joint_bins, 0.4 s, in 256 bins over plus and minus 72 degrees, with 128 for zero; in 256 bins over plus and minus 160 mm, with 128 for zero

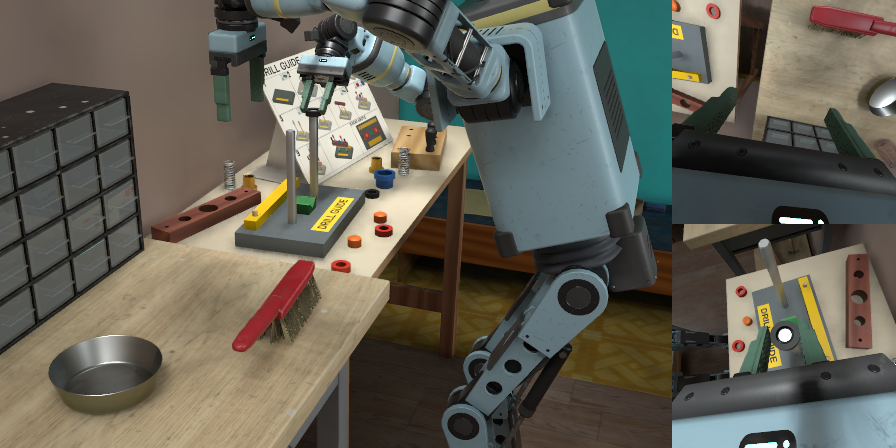R joints 67 25 -29 103 83 -93 145, 491 -78 252, 0 72 -69, 100 0 0, 34. L joints 8 122 23 101 122 -91 22, 408 438 404, 0 0 -100, 0 100 0, 110. Torso joints 455. Base. Camera -208 1658 786, 32 -86 -40, -94 -35 0

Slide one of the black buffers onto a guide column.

117 129 125 125 122 136 117 72 128 128 128 128 128 128 128 255 128 128 128 128
